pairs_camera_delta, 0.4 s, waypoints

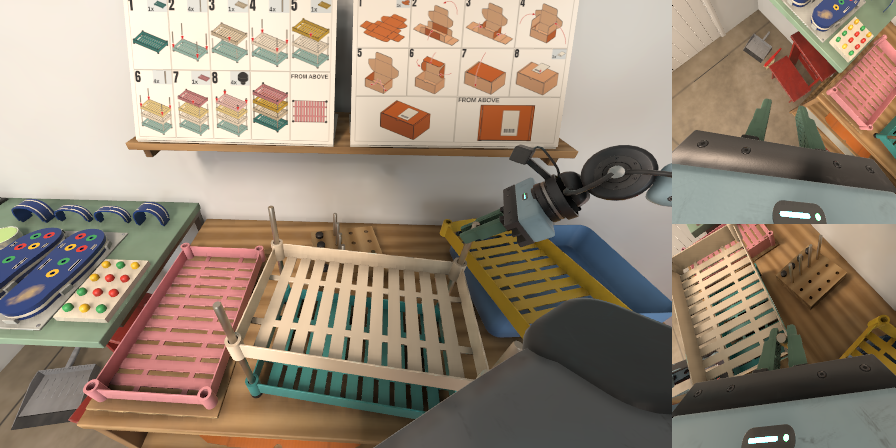R 244 16 511, -62 39 68, 41 -58 70, 11. L -569 263 148, -31 27 91, 85 -34 40, 35. Base. Head -27 40. Camera 630, 0 -77 -64

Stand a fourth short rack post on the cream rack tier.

R: position x=+0 y=+4 z=+3 grip=-11 | L: position x=+0 y=+0 z=+0 | base forward=+0 left=+0 turn_left=+0.0 | head pan=+0.1 tilt=+0.1
